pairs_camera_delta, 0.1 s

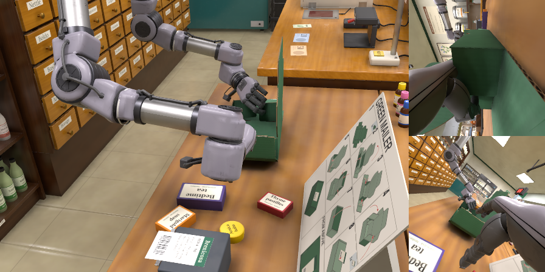R 67 43 1001, 17 48 86, 14 -88 46, 96, tips 15 -12 123, 26 104 125, 5 105 125, -11 40 66, -27 38 59. L 201 -74 1373, 77 62 -13, 29 -17 94, 0, tips 11 -35 107, 21 -48 107, 5 -46 62, -12 -43 55, -28 -40 51. Base. Camera 1504, -6 -87 -49

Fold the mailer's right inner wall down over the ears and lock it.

R: position x=-1 y=+1 z=+1 rotation rx=+0.0 ry=+0.0 rz=+0.1 thumb thumb_x=+0 thumb_y=+3 thumb_z=+1 index index_x=+0 index_y=-2 index_z=+0 middle middle_x=+0 middle_y=-2 middle_z=+0 ring ring_x=+0 ring_y=+0 ring_z=+0 little little_x=+0 little_y=+0 little_z=-1 | L: position x=-3 y=+8 z=+3 rotation rx=-0.3 ry=+0.6 rz=-0.1 thumb thumb_x=+8 thumb_y=-22 thumb_z=-13 index index_x=-1 index_y=+16 index_z=-14 middle middle_x=+0 middle_y=+1 middle_z=+1 ring ring_x=+0 ring_y=+0 ring_z=+0 little little_x=+0 little_y=+0 little_z=+0 | base forward=+0 left=+0 turn_left=+0.0
